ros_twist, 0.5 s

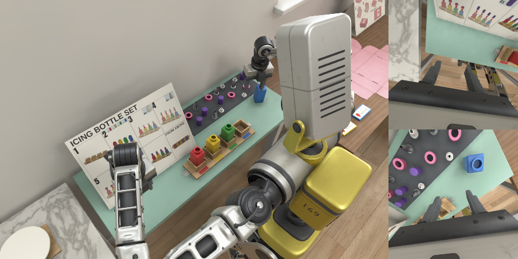R 385 -283 144, 0 1 -100, -53 -85 0, 60. L 320 370 193, 1 0 -100, -5 -100 0, 57. Base. Camera -37 497 947, 43 -43 -79, -70 -71 0

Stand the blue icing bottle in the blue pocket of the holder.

right_twist: {linear: {x: 0.017, y: -0.159, z: -0.037}, angular: {x: 0.00, y: 0.00, z: -0.19}}
right_gripper: {position: 0.060}
left_twist: {linear: {x: 0.000, y: 0.000, z: 0.000}, angular: {x: 0.00, y: 0.00, z: 0.00}}
left_gripper: {position: 0.057}
cmd_vel: {linear: {x: 0.000, y: 0.000}, angular: {z: 0.000}}
